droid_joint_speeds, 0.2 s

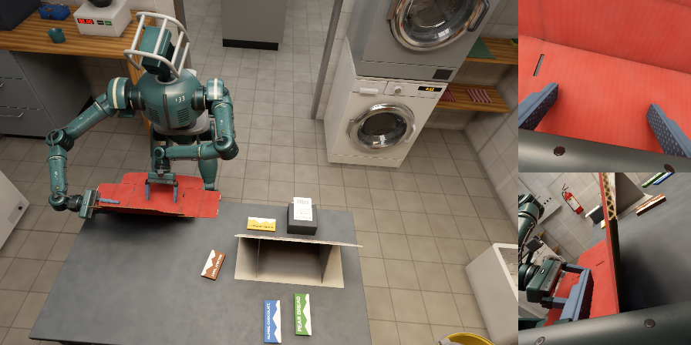R joints 62 52 -71 72 -21 68 -73, 533 -182 108, 5 99 -15, 92 -11 -37, 30. L joints 89 10 -109 115 -139 83 -72, 430 -32 18, 65 -8 -76, -12 -99 0, 110. Torso joints 284. Base. Camera 1268 309 1194, -64 7 -76, 5 100 4

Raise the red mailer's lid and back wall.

[-0.04, 0.13, 0.06, -0.19, 0.05, 0.33, -0.04, 0.71, 0.00, 0.00, 0.00, 0.00, 0.00, 0.00, 0.00, 0.00, 0.000, 0.000, 0.000, 0.00]
